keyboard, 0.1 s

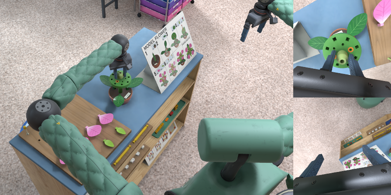R 536 864 1118, 0 100 0, -80 0 -60, 110. L -76 1114 1062, 0 100 0, -94 0 -34, 36. Camera 1293, 4 77 64, 100 -5 0

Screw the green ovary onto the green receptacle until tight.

L> q12
